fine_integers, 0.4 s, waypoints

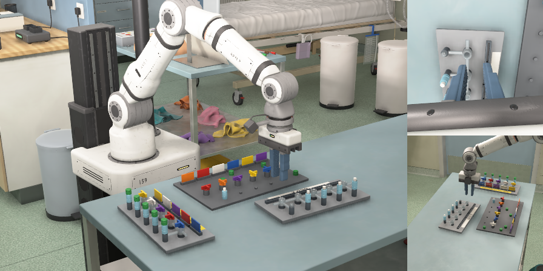R 662 50 961, 1 0 -100, -100 7 -1, 22. Base. Camera 1713 -1031 1604, -74 59 -34, 63 77 -3
66234,5030,96080,-21425,22888,-158,2205,0,0,0

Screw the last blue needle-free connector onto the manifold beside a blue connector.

60148,1888,96096,-28541,13107,-119,2205,18,0,0
